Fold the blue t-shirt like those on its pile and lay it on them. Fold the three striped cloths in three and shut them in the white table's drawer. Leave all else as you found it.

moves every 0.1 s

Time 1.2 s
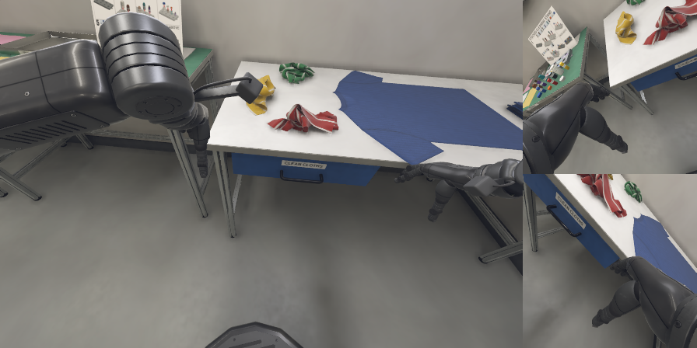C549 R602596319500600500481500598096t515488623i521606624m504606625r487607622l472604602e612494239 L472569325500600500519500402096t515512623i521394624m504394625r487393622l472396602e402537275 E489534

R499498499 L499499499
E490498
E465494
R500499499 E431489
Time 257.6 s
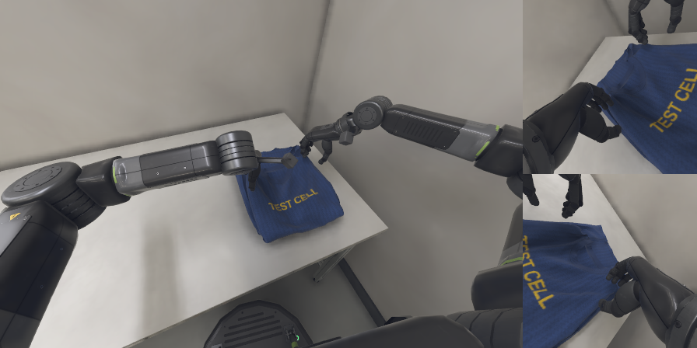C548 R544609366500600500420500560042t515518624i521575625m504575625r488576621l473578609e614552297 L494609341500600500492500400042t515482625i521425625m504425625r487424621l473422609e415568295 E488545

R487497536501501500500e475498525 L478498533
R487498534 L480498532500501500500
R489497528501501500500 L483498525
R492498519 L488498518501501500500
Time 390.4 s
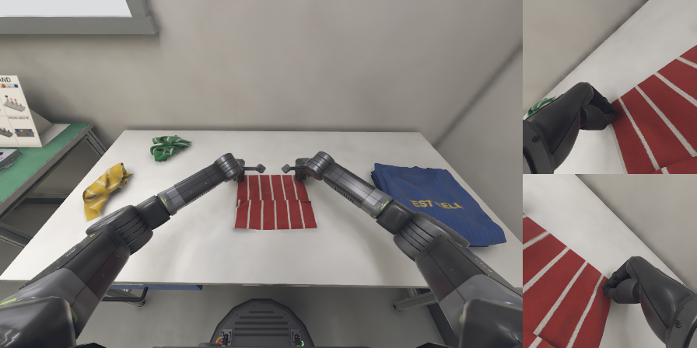C548 R538653380499600505492495600000t514542625i521549625m504547626r488547621l472549609e589601291 L477653379500600505499505400000t515458625i521450626m504454625r487453622l473451610e420601295 E500547

R500488497 L499488497
R500488496502500500500 L500488496501500500500
R499489496 L500490496501500500500t500499500i499500500m500496500r500496500l500497500
R500490497501500500500 L500490497502500500500
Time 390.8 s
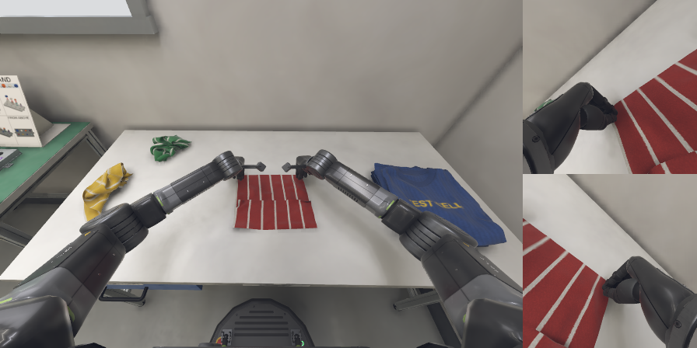C548 R539649380499600508492492599000t514542625i521550625m504547626r488547621l472549609e592599291 L477648378500600507499507400000t515458625i521450626m504453626r487453622l473451610e418600296 E500547

R500491498501500500500t501501499i500501500m500504499r500504500l500501500 L499491497
R499493498l500504500 L499494498t501498499i500502499
R499496498 L500496499
Rt501505498i500499499m501500500 Lt501497499
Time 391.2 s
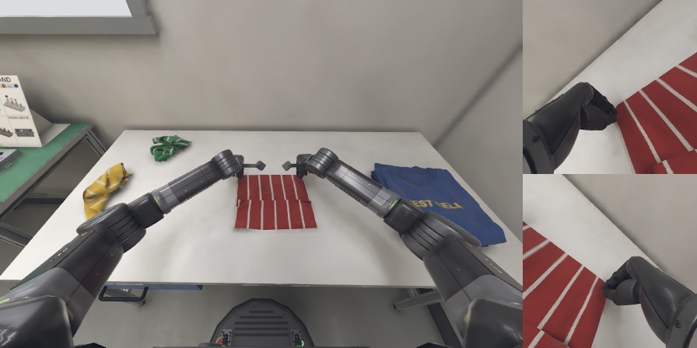C548 R539646379499600509492491599000t514540625i521549625m504550625r488551621l472552609e593599290 L477646378500600509500509400000t515458625i521448626m504450625r487449622l473448610e417599296 E500547

Lt501495499i500503499m500501500
Rt502506499m500499500 Lm500501499
hold
Rt502505499i500501500 Lt501497499
Rt502504499i500502500
Rt501503499
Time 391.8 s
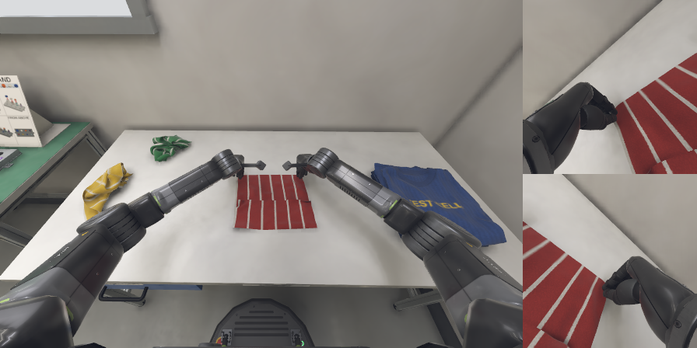C548 R539646379499600508492492599000t513540625i521549625m504550625r488551621l472553609e593599290 L477645378500600509500509400000t515458625i521448626m504450625r487449622l473448610e417599296 E500547

Lt501496499
Ri501502500
Rt502504498
Rt501504499
R500498499501500500500 L499498498501500500500
R500495497503500500500t501504499 L500496496503500500500
R500491494505499500500 L500492494505501500500
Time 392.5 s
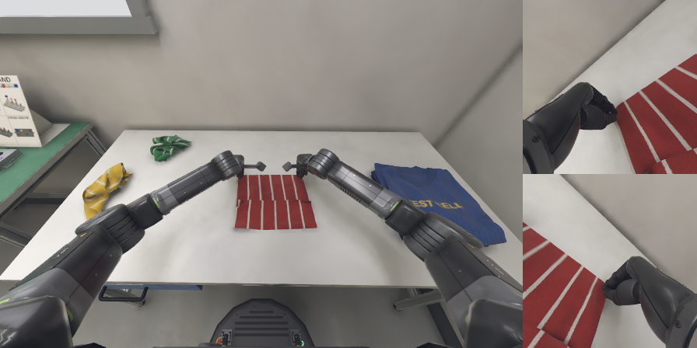C548 R539645378499599511492489599000t513540625i522549625m504550625r488551621l472553609e594599290 L477645377500599511499511401000t515457625i521448626m504450625r487449622l473448610e417600295 E500547

R501487491507499499500 L500488492506502500500t500497498i500503499
R501485489508499499500 L499486490508502500500
R500484488508499499500 L500486489509501500500
R501485488508499499500 L500487488508501500500t501495499
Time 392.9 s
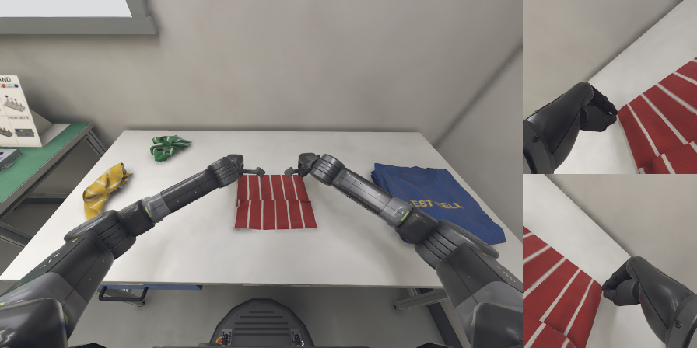C548 R539638375500597523490477597000t513540625i522549625m504550625r488551621l472553609e598600286 L478639373500597523497523403000t514458624i522448626m504450625r487449622l473448610e412601292 E500547

R501488486507499500500 L500489486506501500500t501495499i499503499
R501490484506499500500 L500490485506501501500
R501491483505500500500 L501491484506502501500t501496499
R501491483505500500500 L501492483505502500500
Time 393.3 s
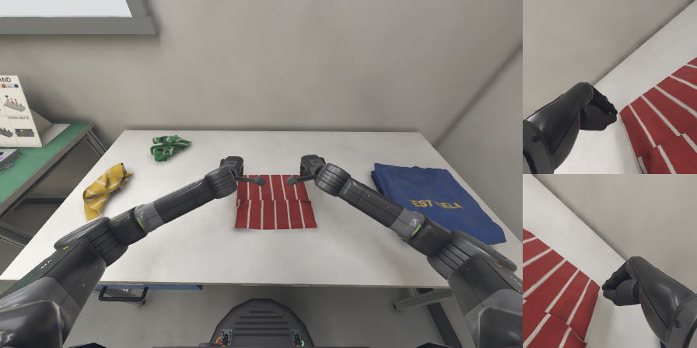C548 R539634369500595531489469594000t513540625i522549625m504550625r488551621l472553609e603601280 L478635368500595531494531405000t514457625i521448626m504450625r487449622l473448610e408603289 E500547

R501494482505499499500e511500488 L500494482505501500500i500503499e491502492
R501496481506499499500e511500487 L501496482506501500500e492503492
R502497481506499500500t501503499 L501497482506501500500
R501498480506499500500 L501498481506501501500
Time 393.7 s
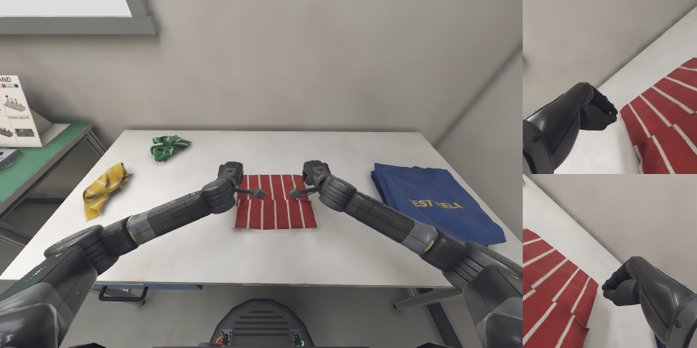C548 R540633361500592539488461591000t513540625i522549625m504550625r488551621l472553609e608601275 L478634360501592539493539408000t515457625i522448626m504450625r487449622l473448610e405604285 E500547

R501499481506499499500 L501500482506501501500t500497499
R501502481506499499500t501504499 L501502482506501501500
R502504481506500500500 L501503482506501500500
R501505482505500500500 L501504482505501500500
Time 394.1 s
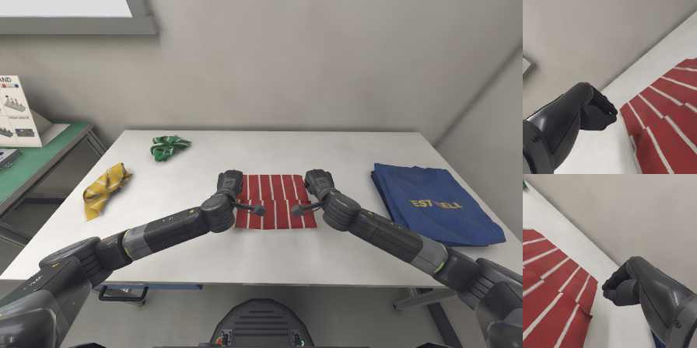C548 R541634354500588547487453587000t513540625i522549625m504550625r488551621l472553609e611604267 L479634353500588547491547412000t514458625i522448626m504450625r487449622l473448610e403608280 E500547

R501506483505499500500 L501507483505501500500
R501508484506499499500 L500509485506501501500e496505489
R501510484506499499500 L500510485506501501500
R501512485506499500500 L500510485506501501500
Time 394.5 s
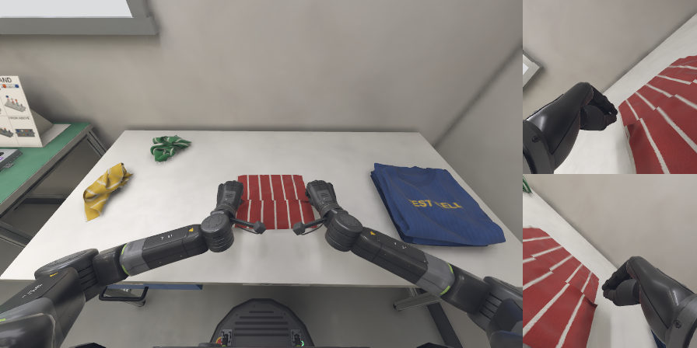C548 R542638347500584555485446583000t513540625i522549625m504550625r488551621l472553609e612606260 L479638347500584555489554417000t514458625i522448626m504450625r487449622l473448610e401610275 E500547

R501513487506500500500 L501512487506501501500
R501514488506500499500 L501513489506501500500
R500515489506499499500e500505487 L500515490506501500500
R500516491506499499500 L500515491506501501500
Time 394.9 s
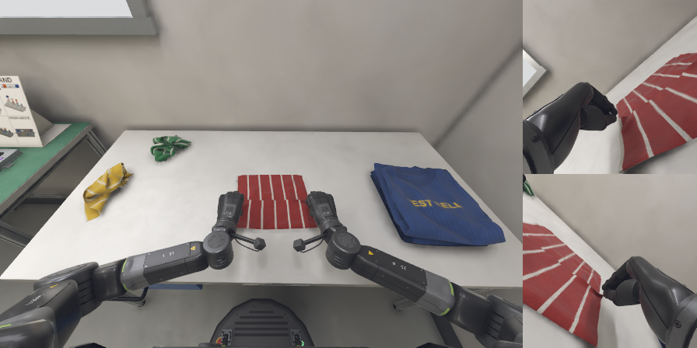C548 R542643343500579561484440578000t513540625i522549625m504550625r488551621l472553609e612609253 L480643343500579561488561421000t514458625i522448626m504450625r487449622l473448610e401614269 E500547

R501516493506500500500 L500516493506501501500
R501515494505500500500 L500515494505501501500
R500513495504499499500t501503499 L500512496504501500500
R499509497 L500508498503501500500
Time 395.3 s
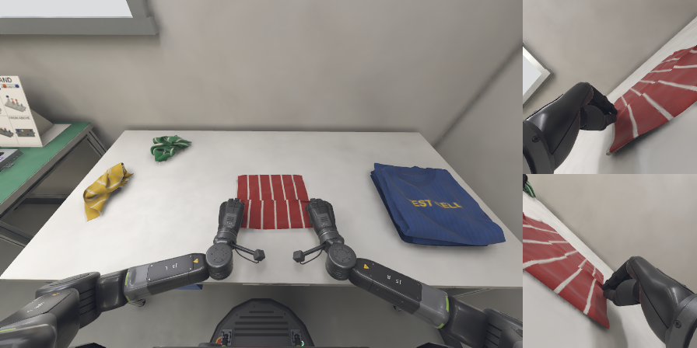C548 R542650341501574567483434573000t513540625i522549625m504550625r488551621l472553609e611612248 L480650341501574567486567427000t514458625i522448626m504450625r487449622l473448610e402617265 E500547

R499504499501500500500 L499504499
Rt501504499
hold
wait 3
R500500502 L500500502
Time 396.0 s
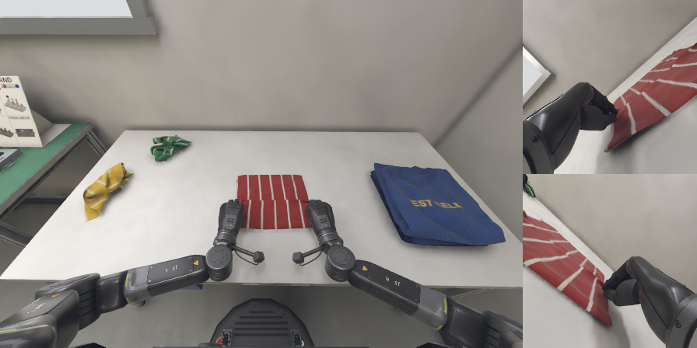C548 R542650340500574568483433573000t513540625i522549625m504550625r488551621l472553609e610612247 L480650341501573568486567427000t514458625i522448626m504450625r487449622l473448610e401617265 E500547

hold
hold
Ri500503500
hold
Rt501503499
Ri501502500
hold
Rt501504499
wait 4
R499495505497500501500t501501499i501508502m500502500r499502501l500502501 L498496504497499499500t501499499i500500499m500498500r500498500l499497500
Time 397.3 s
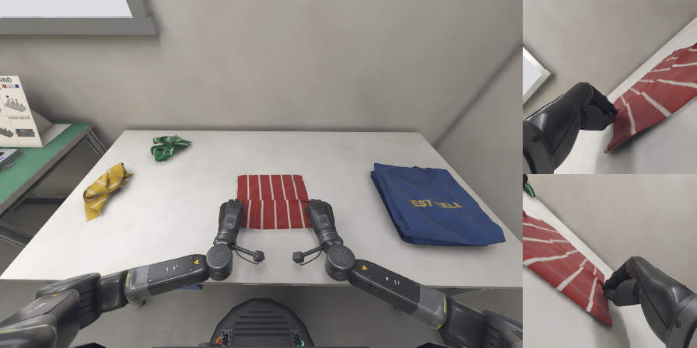C548 R542650341500574567483434573000t513540625i522549625m504550625r488551621l472553609e610612248 L480650341501574567486567427000t514458625i522448626m504450625r487449622l473448610e402617265 E500547

R499491510494500503500t501491500i501514502m500512501r499509501l499509501 L498491508494499498500t500510500i501488501m500488501r500488501l498489501e497493509
R499486516491500505500t501479500i501522502m499522501r500520501l499519501 L497486512491499496500t500521500i501482501m500478501r500483501l498480501e496490514
R498483520488500506500t500477500i500523500m500517500r500522500l501521500 L497484515488498495500t500524500i499476500m500478500r500481500l501483500
R497486523487500504500i499517498m501513499l501514499 L497486519487498496500t500515500i499486499r500489499l501489499
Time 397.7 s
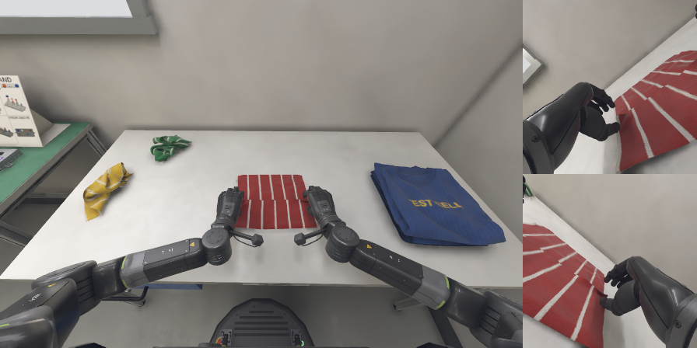C548 R541645348495583556488444582036t514520624i522571627m503570625r487573622l472574610e612609254 L479645346504583556491556418037t515479625i522427626m504427625r487429622l472428610e400613270 E500547

R497490524487501502500t500494500i499509498m501507500r500507499l501507499 L498490522487499498500i499494499r500491499l501492499
R497496525488501501500m500505500 L499497525488499499500
R498500526488501500500t501500500e492490531 L500500527488498500500r500497500
R498502527488501499500t501501500i499499500e490489532 L500501528488498501500
